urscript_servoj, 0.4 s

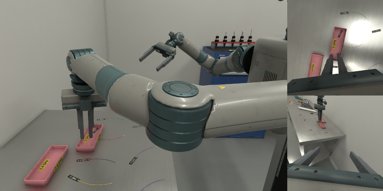R joints -8 68 38 117 -76 68 -38, 530 -459 180, 67 56 -49, 72 -65 25, 128. L joints 91 23 -83 74 -92 88 -19, 741 103 56, 10 -12 -99, -94 -34 -5, 16. Torso joints 600. Camera 528 682 425, 3 -93 -36, -100 -3 0
servoj([-0.1330, 1.1805, 0.6584, 2.0437, -1.3260, 1.1949, -0.6662]) # right
rq_move(0) # right
servoj([1.5801, 0.3999, -1.4468, 1.2945, -1.5978, 1.5334, -0.3295]) # left
rq_move(222) # left
set_torso([0.600])

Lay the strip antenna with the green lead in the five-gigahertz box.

servoj([-0.1314, 1.1832, 0.6582, 2.0431, -1.3244, 1.1951, -0.6644]) # right
servoj([1.6152, 0.3592, -1.4599, 1.4945, -1.6290, 1.4940, 0.1357]) # left
set_torso([0.598])
